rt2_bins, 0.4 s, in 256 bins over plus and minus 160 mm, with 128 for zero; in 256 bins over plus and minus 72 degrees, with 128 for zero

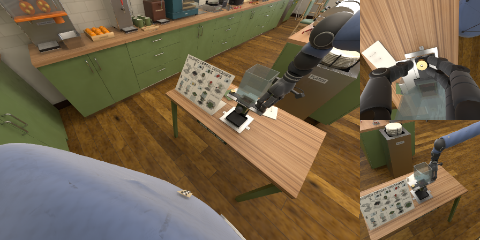R 773 -60 212, 4 5 -100, -87 50 -1, 32, tips 0 -27 176, 15 27 178, -15 27 178. Base. Camera 118 40 685, 50 37 -78, 59 -81 -1

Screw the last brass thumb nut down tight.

0 129 129 128 128 129 166 201 128 128 128 128 128 128 128 127 128 128 128 128
